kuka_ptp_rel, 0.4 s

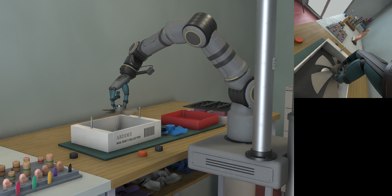R joints 117 -38 111 98 75 77 -105, 470 186 133, 0 0 -100, 20 98 0, 19, tips 13 16 104, 12 57 105, 6 37 53. Torso joints 458. Base. Camera -517 1225 385, 63 -76 -15, -77 -63 -1

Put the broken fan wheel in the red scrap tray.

PTP_REL {A1 -6.44, A2 6.29, A3 -12.46, A4 10.10, A5 -3.39, A6 -5.95, A7 4.36}
GRIP(3.7)
